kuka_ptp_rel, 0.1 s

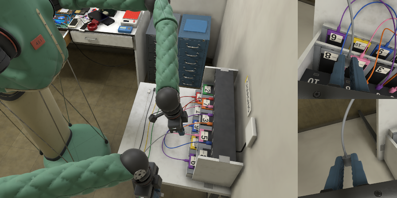R joints 108 69 -123 107 -101 59 -140, 775 -487 237, 31 0 -95, -2 100 0, 15. L joints 93 5 -105 84 -104 75 -90, 824 -213 231, 30 4 -95, -12 99 0, 11. Torso joints 803. Base. Camera 842 -772 1080, -17 63 -76, 97 23 -3

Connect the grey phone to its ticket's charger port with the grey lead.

R: PTP_REL {A1 0.03, A2 0.01, A3 0.02, A4 0.02, A5 0.01, A6 0.05, A7 0.00}
R: GRIP(0.0)
L: PTP_REL {A1 -1.11, A2 -1.37, A3 -0.38, A4 -2.82, A5 -0.37, A6 -1.21, A7 -2.75}
L: GRIP(0.0)
